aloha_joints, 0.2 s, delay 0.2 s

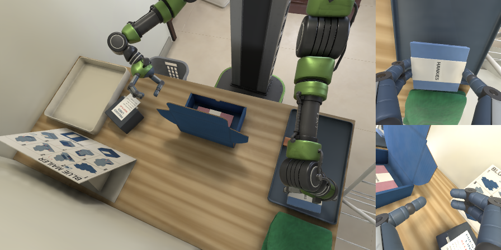R joints 29 -4 92 53 -102 -27, 515 -222 171, 76 58 -31, 64 -55 54, 42, tips 0 -30 129, 12 28 130, -12 29 130. L joints 12 30 47 -41 -78 -85, 606 406 61, 0 1 -100, -14 99 1, 95, tips 0 55 145, 12 -57 147, -12 -57 146. Torso joints 761. Base. Camera 785 231 884, -28 -33 -90, -43 88 -19
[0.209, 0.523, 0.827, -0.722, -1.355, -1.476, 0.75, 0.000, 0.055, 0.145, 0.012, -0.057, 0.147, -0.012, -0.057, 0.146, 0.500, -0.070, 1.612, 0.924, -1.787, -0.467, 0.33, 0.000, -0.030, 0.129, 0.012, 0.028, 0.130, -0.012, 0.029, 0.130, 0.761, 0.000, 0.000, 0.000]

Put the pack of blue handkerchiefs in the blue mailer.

[0.209, 0.501, 0.911, -0.712, -1.404, -1.519, 0.63, 0.000, 0.038, 0.145, 0.012, -0.043, 0.148, -0.012, -0.041, 0.147, 0.499, -0.070, 1.612, 0.924, -1.787, -0.467, 0.33, 0.000, -0.030, 0.129, 0.012, 0.029, 0.130, -0.012, 0.030, 0.130, 0.761, 0.000, 0.000, 0.000]
